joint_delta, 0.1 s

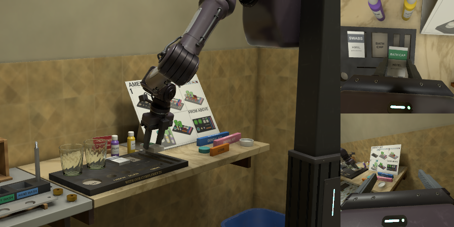R joints -27 80 -45 82 65 52 -95, 358 -407 1039, 70 71 -7, 71 -70 -3, 110. L joints -22 41 -5 107 -42 -53 -99, 371 323 869, 28 8 -96, 26 -97 0, 47. Torso joints 902. Base. Camera -1122 1030 1290, 87 -45 -18, -46 -89 0

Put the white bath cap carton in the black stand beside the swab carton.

R499502500501502499501500 L514513539448475545499498 T499 B500500500
